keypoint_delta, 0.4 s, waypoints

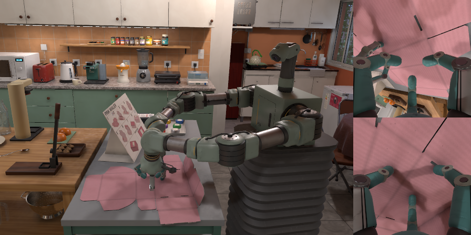R -85 675 1219, 0 100 0, 98 0 19, 83, tips 0 -48 147, 45 27 147, -41 25 146. L -92 621 1060, -6 92 39, 13 39 -91, 44, tips 0 30 132, 26 -15 133, -26 -15 132. Base. Camera 693, 1 31 95, 100 -2 0

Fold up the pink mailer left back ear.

R502511502492499500506500502t500499500i503502501m493500501 L501501489503503481501507492t500500500i500500500m500499500 B500500500
